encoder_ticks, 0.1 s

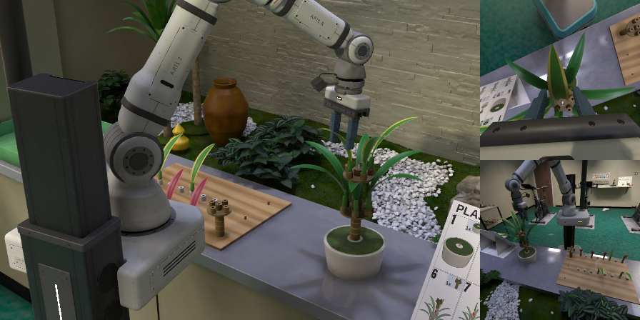R joints 41 25 101 -2 60 170, 435 -331 373, -10 4 -99, 49 87 -1, 46. Torso joints 484. Base. Camera -988 -831 999, 80 44 -41, 47 -88 -2
2511,2327,3198,2025,2735,3980,46,484,0,0,2048

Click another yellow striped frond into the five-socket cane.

2509,2304,3172,2024,2784,3964,46,484,0,0,2048
